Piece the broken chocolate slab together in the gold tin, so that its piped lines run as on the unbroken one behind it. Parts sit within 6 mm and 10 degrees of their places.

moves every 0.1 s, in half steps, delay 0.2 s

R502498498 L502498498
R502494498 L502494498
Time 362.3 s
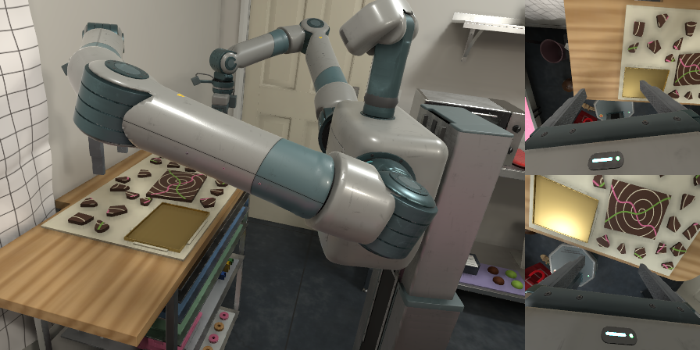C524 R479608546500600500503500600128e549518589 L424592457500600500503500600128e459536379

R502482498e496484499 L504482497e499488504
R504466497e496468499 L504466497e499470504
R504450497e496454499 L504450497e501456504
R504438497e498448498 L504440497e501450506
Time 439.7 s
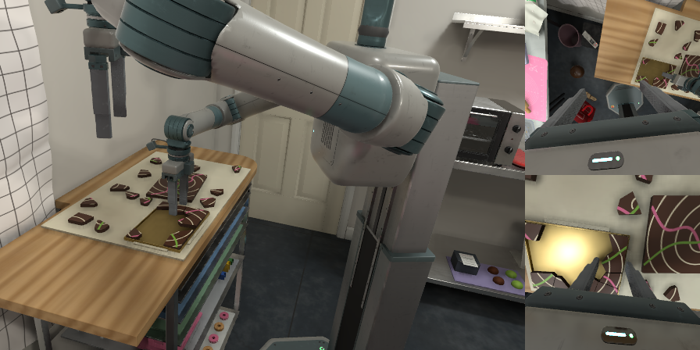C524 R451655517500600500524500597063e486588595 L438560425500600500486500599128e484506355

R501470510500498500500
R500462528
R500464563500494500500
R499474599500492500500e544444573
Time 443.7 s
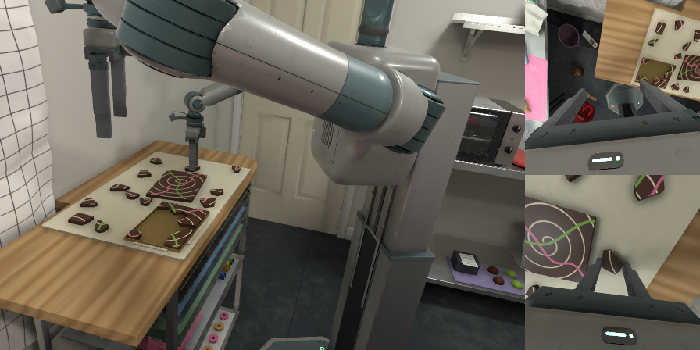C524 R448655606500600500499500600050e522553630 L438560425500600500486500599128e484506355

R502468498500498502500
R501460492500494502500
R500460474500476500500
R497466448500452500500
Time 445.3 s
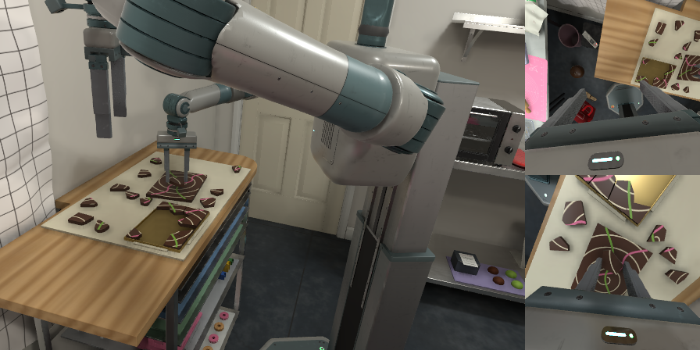C524 R442647548500600500409500459050e495570613 L438560425500600500486500599128e484506355

R489506376498380502500
R490506380500386502500
R491504392500396500500
R492502408500410500500
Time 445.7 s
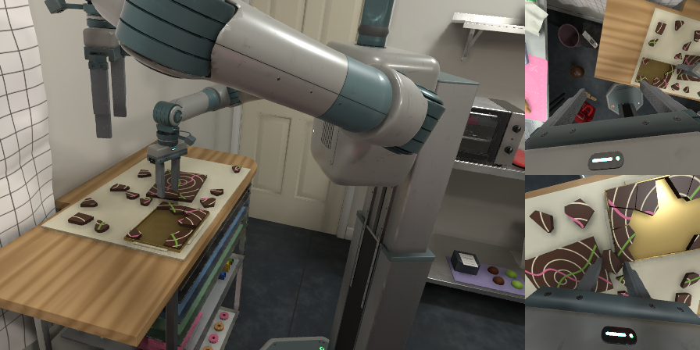C524 R439649525500600500462500408050e481575599 L438560425500600500486500599128e484506355

R495502430500430500500
R497500448498450500500
R500500470498470500500
R500498484498484500500
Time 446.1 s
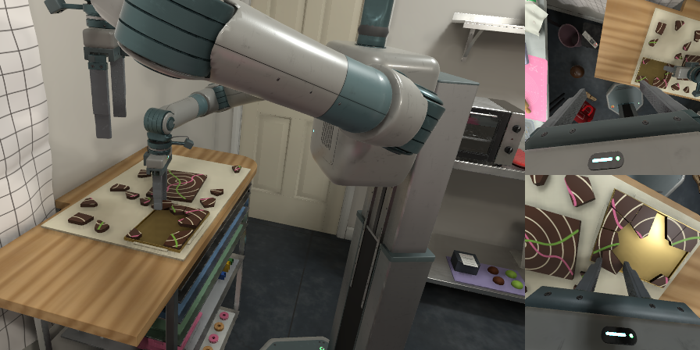C524 R438650511500600500509500400050e473577588 L438560425500600500486500599128e484506355

hold
hold
hold
R502502498502500502500
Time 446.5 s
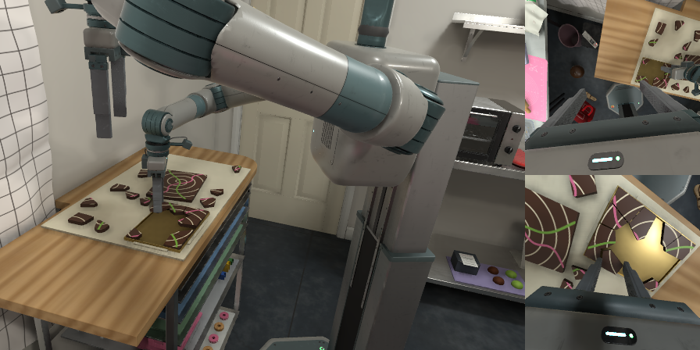C524 R437650509500600499516499401050e472577587 L438560425500600500486500599128e484506355

R502508498
R502512498
R502512500500500500500
R502510500
R502510500
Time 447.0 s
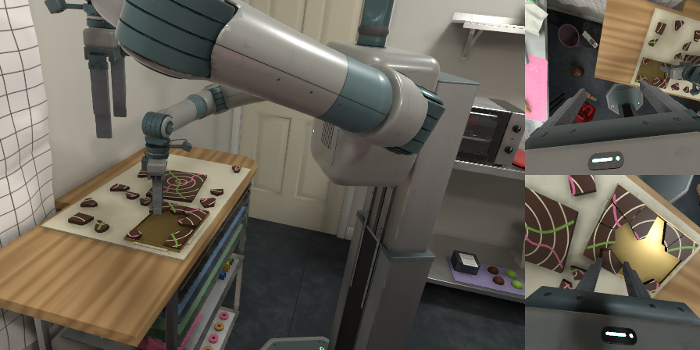C524 R437652509500600500516500401050e472578586 L438560425500600500486500599128e484506355

R502506502
R501504506
R501502508
R501500508
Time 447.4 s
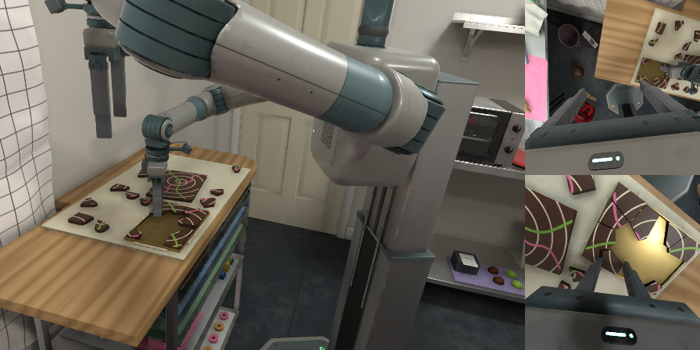C524 R437653509500600500516500401050e472578586 L438560425500600500486500599128e484506355

R501498506
hold
hold
R502498500
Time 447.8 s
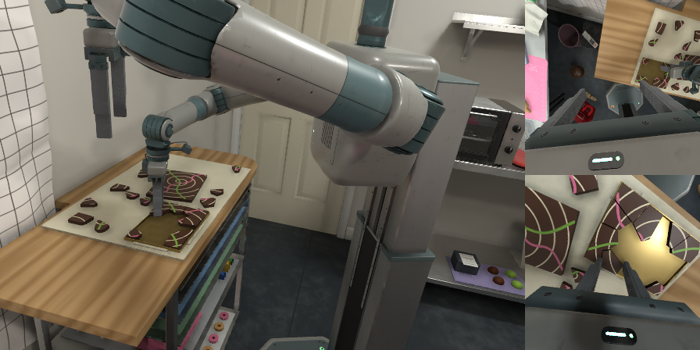C524 R437654511500600500516500401050e473578587 L438560425500600500486500599128e484506355

hold
hold
R502498500500500500510
R502498500500500500505
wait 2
R502494500
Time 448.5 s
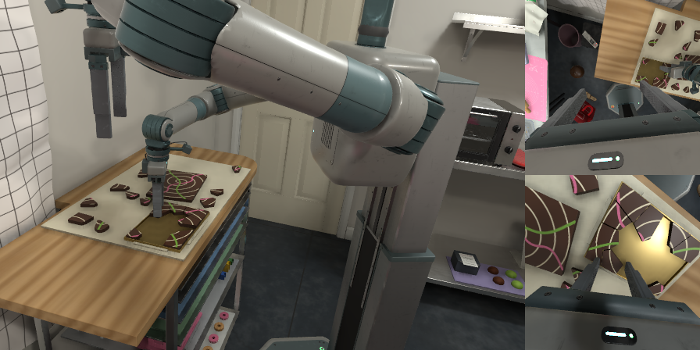C524 R437654511500600500516500401055e473578587 L438560425500600500486500599128e484506355

R502484500
R499474510500504500500
R494466527500510500500
R484468563500522500500
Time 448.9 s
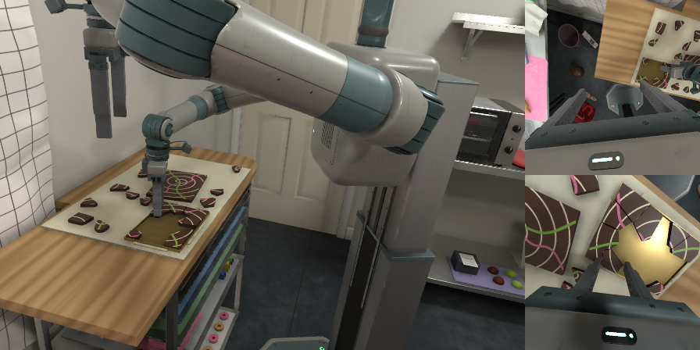C524 R437652511500600500515500401055e473577588 L438560425500600500486500599128e484506355

R474476602500534500500
R464488634500546500500
R460494651500552500500
R457498657500554500500
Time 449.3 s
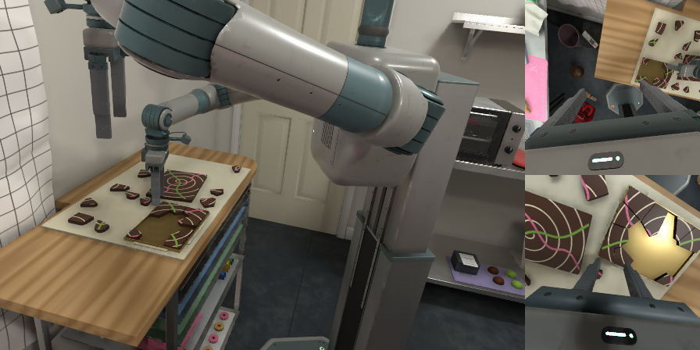C524 R433648524500600500500500400055e479572598 L438560425500600500486500599128e484506355

R457498659500554500500
R457498657502554502500
R457498657502554502500e535472538
R457500657502554502500
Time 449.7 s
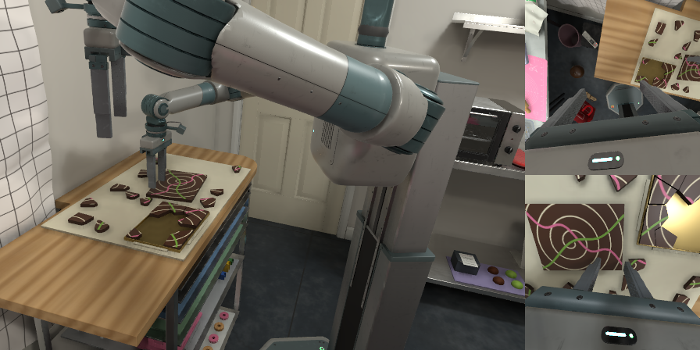C524 R425648552500600499467500406055e489567610 L438560425500600500486500599128e484506355

R457502659500554500500
R459504655500554500500
R461506655502552502500
R463506640502548502500
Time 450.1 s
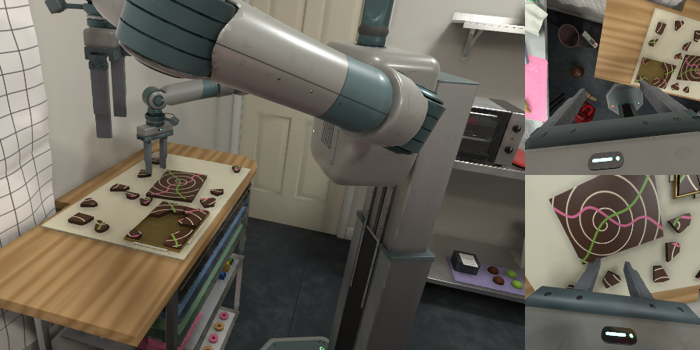C524 R417648581501600499437500422055e494564614 L438560425500600500486500599128e484506355

R467506626502544502500
R471504599502536502500
R480502575502526502500
R486500548502516502500
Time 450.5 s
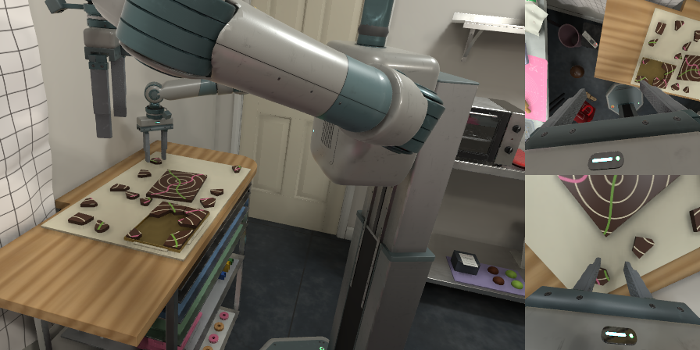C524 R410650607500600499417500445055e493564613 L438560425500600500486500599128e484506355

R493498525502510502500
R497498510
hold
hold
